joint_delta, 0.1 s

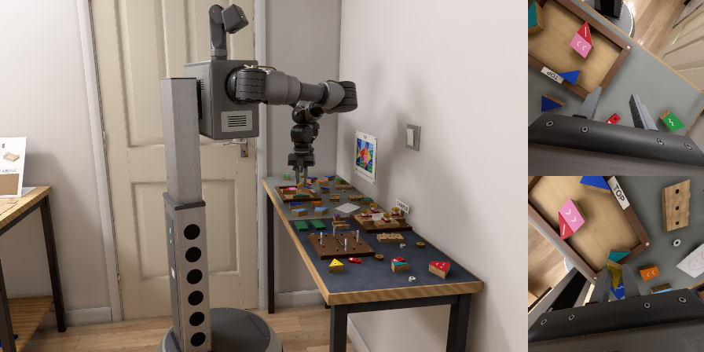R joints 84 2 -111 106 -71 -11 144, 395 -30 93, 0 -1 -100, 76 -65 0, 21. L joints 87 16 -117 77 -71 22 -26, 497 184 95, -34 -2 -94, -6 100 0, 50. Torso joints 840. Base. Camera -476 -1504 527, 41 88 -23, 90 -43 -1

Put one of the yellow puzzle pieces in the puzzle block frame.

R476462499444504491515495 L500499500500500500501500 B500500500
